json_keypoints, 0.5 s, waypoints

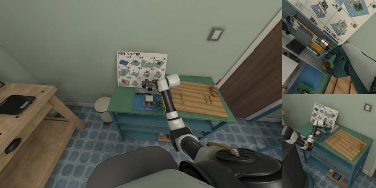R 550 -330 75, -1 0 -100, 96 -28 -1, 0, tips 2 37 124, 28 59 125, 6 45 81, -10 41 72, -21 39 64. Base. Head -15 48. Camera 82 -24 655, 62 -17 -76, -26 -97 1
{"arm": {"points": [550.8, -329.7, 195.3, 540.1, -327.1, 75.4, 559.5, -332.7, 75.2], "thumb": [2.1, 37.0, 124.1], "index": [28.5, 59.0, 124.6], "middle": [5.7, 45.5, 80.5], "ring": [-9.7, 40.8, 71.5], "little": [-21.5, 39.4, 64.3]}, "base": [0.0, 0.0, 0.000], "head": [-0.260, 0.837]}

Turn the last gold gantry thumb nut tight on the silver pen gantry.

{"arm": {"points": [551.0, -329.5, 195.2, 540.4, -327.0, 75.3, 559.6, -332.5, 75.1], "thumb": [15.0, 41.0, 121.9], "index": [19.8, 54.9, 122.1], "middle": [5.7, 45.4, 80.5], "ring": [-9.7, 40.9, 70.8], "little": [-21.4, 39.4, 64.4]}, "base": [0.1, -0.1, 0.000]}
